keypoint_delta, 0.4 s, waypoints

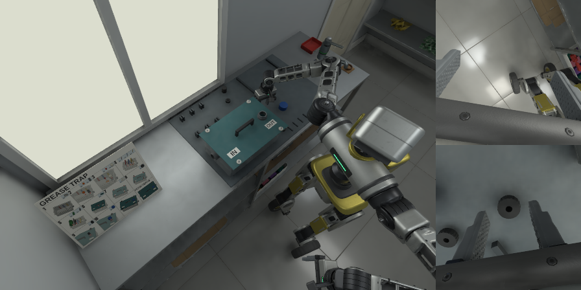R 271 1166 968, 1 100 0, -90 0 -44, 49. L 306 956 58, -30 95 9, 7 -7 99, 110. Base. Camera 1219, 1 86 51, 100 -1 0

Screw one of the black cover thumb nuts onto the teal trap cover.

R500527501500499500500499500 L500500500 B500500500
